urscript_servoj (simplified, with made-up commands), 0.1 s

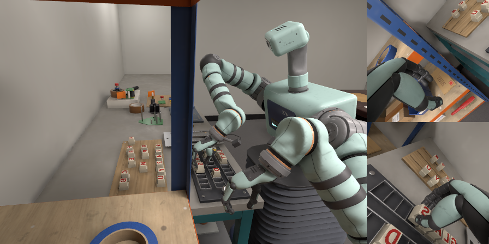R joints 132 24 -104 108 96 -86 145, 474 70 49, 2 -3 -100, 100 -5 2, 18, tips 12 24 104, 18 53 106, 3 55 105. L joints 29 61 22 134 113 -136 85, 448 350 121, 0 0 -100, -100 0 0, 34, tips 13 -16 104, 18 -63 106, 4 -63 105. Torso joints 137. Base. Camera 637 689 470, -14 -92 -37, -99 15 2
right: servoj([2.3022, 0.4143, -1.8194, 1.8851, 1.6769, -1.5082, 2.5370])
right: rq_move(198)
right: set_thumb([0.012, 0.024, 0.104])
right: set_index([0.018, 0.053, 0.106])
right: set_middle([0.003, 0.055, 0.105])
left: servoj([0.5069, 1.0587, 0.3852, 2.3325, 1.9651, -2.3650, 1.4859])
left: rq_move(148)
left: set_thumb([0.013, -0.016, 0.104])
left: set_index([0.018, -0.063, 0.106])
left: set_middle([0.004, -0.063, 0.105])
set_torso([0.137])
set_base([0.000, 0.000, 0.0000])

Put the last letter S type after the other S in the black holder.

right: servoj([2.2846, 0.4004, -1.8308, 1.8824, 1.6520, -1.5034, 2.5535])
right: rq_move(246)
right: set_thumb([0.013, 0.031, 0.102])
right: set_index([0.017, 0.046, 0.103])
right: set_middle([0.003, 0.052, 0.104])
left: rq_move(147)
left: set_index([0.018, -0.062, 0.106])
